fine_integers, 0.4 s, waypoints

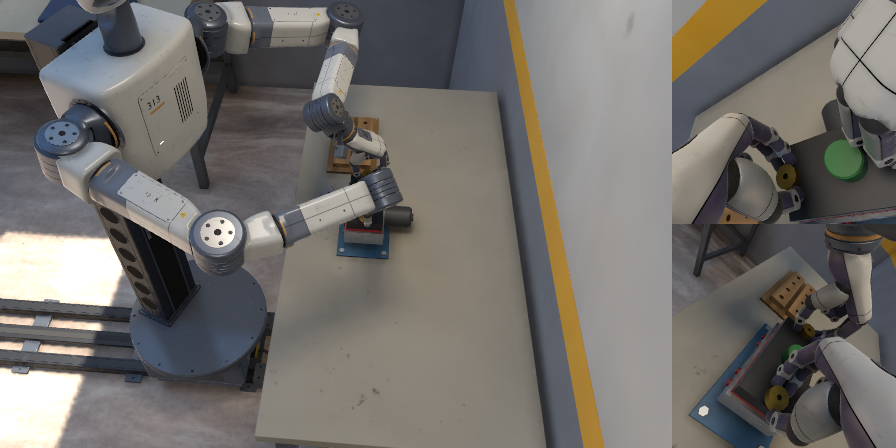R 546 96 106, 0 0 -100, -46 89 0, 21, tips 14 28 124, 24 65 125, 6 63 126, -10 40 66, -21 39 60. L 496 216 105, 0 0 -100, -80 -60 0, 23, tips 16 -26 124, 23 -64 125, 6 -64 125, -10 -41 66, -21 -39 60. Base. Camera 877 -721 1144, -28 57 -77, 89 45 0
54605,9559,10582,-7426,30494,-39,2063,1400,2836,12447,2425,6507,12518,581,6291,12551,-982,4032,6608,-2143,3888,5953,49594,21647,10486,28101,-14024,-24,2281,1564,-2592,12438,2329,-6381,12516,649,-6366,12511,-997,-4051,6590,-2100,-3927,5971,0,0,0

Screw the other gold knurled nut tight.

54493,9621,10576,3794,31136,18,126,1792,5354,11518,2183,5352,12111,583,5230,11995,-981,4036,6172,-2046,4030,5595,49550,21785,10436,21310,-23009,-15,187,1987,-6532,10683,2113,-4675,11818,507,-4728,11658,-994,-4046,6124,-2109,-3925,5663,2,-6,3
